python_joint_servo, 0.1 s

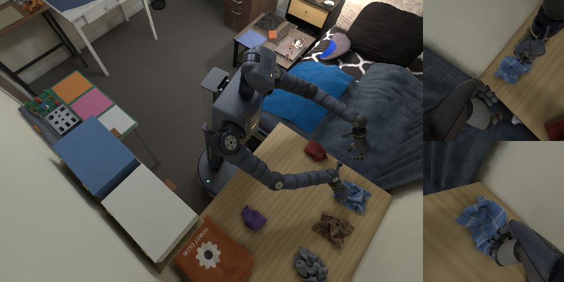R joints 54 -2 -62 46 13 -57 56, 694 5 -6, 5 0 -100, 100 -5 5, 0, tips 15 45 122, 19 59 125, 4 59 124, -13 55 122, -27 57 109. L joints 49 33 -40 75 57 -63 -10, 666 221 98, 2 -1 -100, -85 53 -2, 22, tips 15 -28 124, 21 -66 125, 4 -65 125, -13 -66 122, -28 -68 109. Torso joints 720. Base. Camera 261 -601 1310, -25 36 -90, 86 52 -3
right.servo_j([0.941, -0.030, -1.084, 0.810, 0.222, -0.991, 0.985])
right.gripper.move(0.000)
right.move_thumb(0.015, 0.045, 0.122)
right.move_index(0.019, 0.059, 0.125)
right.move_middle(0.004, 0.059, 0.124)
right.move_ring(-0.013, 0.055, 0.122)
right.move_little(-0.027, 0.057, 0.109)
left.servo_j([0.848, 0.580, -0.697, 1.311, 0.996, -1.100, -0.177])
left.gripper.move(0.022)
left.move_thumb(0.015, -0.028, 0.124)
left.move_index(0.021, -0.066, 0.125)
left.move_middle(0.004, -0.065, 0.125)
left.move_ring(-0.013, -0.066, 0.122)
left.move_little(-0.028, -0.068, 0.109)
torso.move(0.720)
base.move(0.000, 0.000, 0.000)

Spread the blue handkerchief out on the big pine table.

right.servo_j([0.940, -0.006, -1.076, 0.866, 0.228, -1.029, 0.980])
right.move_thumb(0.019, 0.068, 0.109)
right.move_index(0.020, 0.042, 0.118)
right.move_middle(0.004, 0.051, 0.121)
left.servo_j([0.847, 0.581, -0.697, 1.314, 0.996, -1.101, -0.176])
